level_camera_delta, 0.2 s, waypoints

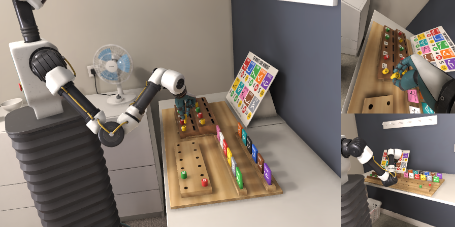R -5 543 1229, 1 100 0, 36 0 93, 13, tips 15 32 124, 24 59 125, 6 61 125, -10 42 56, -22 41 51. Base. Camera 1574, -5 39 92, 99 12 0

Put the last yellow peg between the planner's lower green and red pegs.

R494500558499503500487t500510497i499494498m500495498r499501500l501499501 B500500500
